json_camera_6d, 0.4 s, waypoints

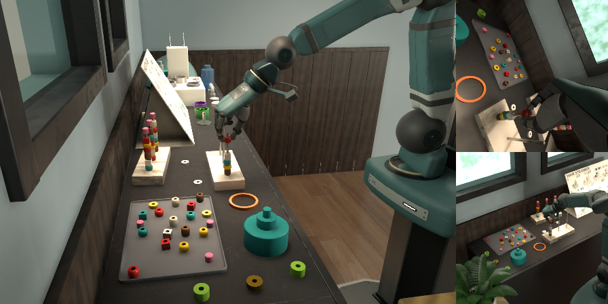R -1 -39 909, -14 77 63, -90 17 -41, 6, tips 15 32 124, 16 61 125, 7 45 62. Base. Camera 454, 0 -92 -39
{"arm": {"position": [-0.001, -0.039, 0.909], "rotation": [0.420, 0.619, -0.664, -0.897, 0.168, -0.410], "gripper": 0.006, "thumb": [0.015, 0.032, 0.124], "index": [0.016, 0.061, 0.125], "middle": [0.007, 0.045, 0.062]}, "base": [0.000, 0.000, 0.000]}

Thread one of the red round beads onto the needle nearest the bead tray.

{"arm": {"position": [-0.001, -0.028, 0.914], "rotation": [0.419, 0.619, -0.664, -0.897, 0.168, -0.410], "gripper": 0.010, "thumb": [0.016, 0.028, 0.124], "index": [0.017, 0.064, 0.125], "middle": [0.007, 0.045, 0.062]}, "base": [0.000, 0.000, 0.000]}
